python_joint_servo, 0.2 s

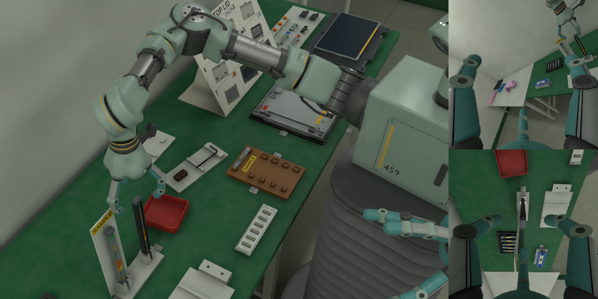R joints -47 119 46 89 141 -103 -19, 476 -457 1030, 1 0 -100, 32 95 1, 79, tips 0 -47 147, 41 24 146, -42 24 147. L joints 80 49 -43 144 -139 66 -74, 431 53 1255, 61 -79 -11, -78 -56 -28, 142, tips 0 82 147, 71 -41 147, -71 -41 147. Torso joints 338. Base. Camera 894 127 1881, -54 -44 -72, -63 78 0
right.servo_j([-0.828, 2.077, 0.811, 1.558, 2.465, -1.791, -0.334])
right.gripper.move(0.079)
right.move_thumb(0.000, -0.047, 0.147)
right.move_index(0.041, 0.024, 0.146)
right.move_middle(-0.042, 0.024, 0.147)
left.servo_j([1.392, 0.861, -0.751, 2.507, -2.424, 1.152, -1.283])
left.gripper.move(0.142)
left.move_thumb(0.000, 0.082, 0.147)
left.move_index(0.071, -0.041, 0.147)
left.move_middle(-0.071, -0.041, 0.147)
torso.move(0.338)
base.move(0.000, 0.000, 0.000)

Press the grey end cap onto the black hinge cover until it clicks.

right.servo_j([-0.696, 2.057, 0.796, 1.642, 2.440, -1.835, -0.254])
right.gripper.move(0.080)
right.move_thumb(0.000, -0.048, 0.147)
right.move_index(0.042, 0.024, 0.147)
left.servo_j([1.392, 0.861, -0.751, 2.509, -2.425, 1.153, -1.282])
